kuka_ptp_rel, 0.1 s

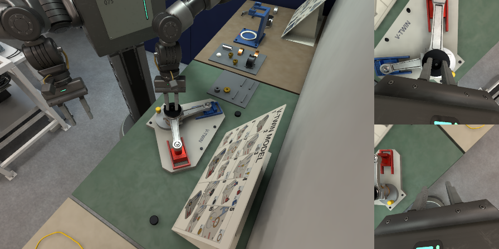R joints 131 52 -120 140 -73 -6 -1, 453 -336 199, 41 -3 -91, -8 -100 0, 44. L joints 108 0 -109 101 -62 -1 -23, 508 -34 116, 23 -16 -96, -56 -83 0, 23. Torso joints 724. Base. Camera 984 -255 705, -51 31 -81, 55 84 -3

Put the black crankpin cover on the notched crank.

R: PTP_REL {A1 0.03, A2 0.01, A3 0.00, A4 0.05, A5 -0.01, A6 0.01, A7 0.04}
L: PTP_REL {A1 -0.44, A2 -0.09, A3 -0.24, A4 -0.10, A5 0.16, A6 -0.44, A7 -0.09}
L: GRIP(0.1)
